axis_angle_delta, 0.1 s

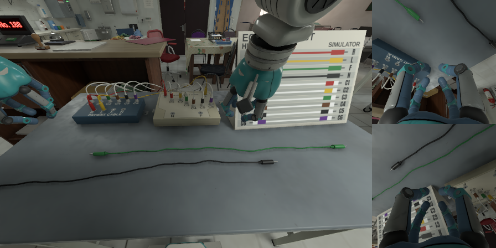R 403 -146 977, 27 -8 -96, 94 23 25, 30, tips 0 -21 123, 21 0 123, 0 22 123, -21 0 123. L 411 330 980, 26 11 -96, -96 15 -24, 29, tips 0 21 123, 21 0 123, 0 -22 123, -21 0 123. Base. Head -2 41. Camera 160 -4 1152, 75 -3 -66, -4 -100 0

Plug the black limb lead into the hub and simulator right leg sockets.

right position: -3.3 -1.4 -1.9; rotation: -0.68 0.45 0.57 21.4; gripper: 3.0; thumb: 0.0 0.0 0.0; index: 0.0 0.0 0.0; middle: 0.0 0.0 0.0; ring: 0.0 0.0 0.0
left position: -4.2 3.6 -1.7; rotation: 0.64 0.49 -0.59 21.9; gripper: 3.0; thumb: 0.0 0.0 0.0; index: 0.0 0.0 0.0; middle: 0.0 0.1 0.1; ring: 0.0 0.0 0.0
base: 0.0 0.0 0.0
head: 0.1 0.0
